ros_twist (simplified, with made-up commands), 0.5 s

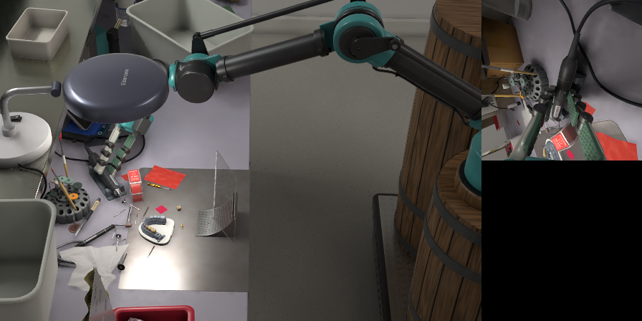R 292 -1003 39, 50 -44 -75, -48 57 -66, 26. Camera 1762 -606 1294, -77 -4 -64, -6 100 1

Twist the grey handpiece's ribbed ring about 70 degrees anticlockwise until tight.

twist: {linear: {x: -0.003, y: 0.003, z: -0.003}, angular: {x: -0.29, y: -0.21, z: 0.04}}
gripper: {position: 0.016}
